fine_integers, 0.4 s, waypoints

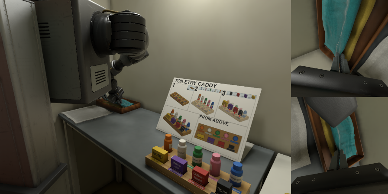R 666 -14 859, 65 -6 -76, 66 -45 60, 4. L 763 137 860, 65 -6 -76, -67 45 -60, 4. Camera -442 -410 1219, 95 18 -27, 19 -98 -1
66568,-1383,85913,22438,13467,7751,427,76313,13735,85953,-13012,21566,-5504,427

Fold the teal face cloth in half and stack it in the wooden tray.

66253,-1091,85676,22540,13485,7710,404,75917,13974,85740,-13050,21603,-5458,458
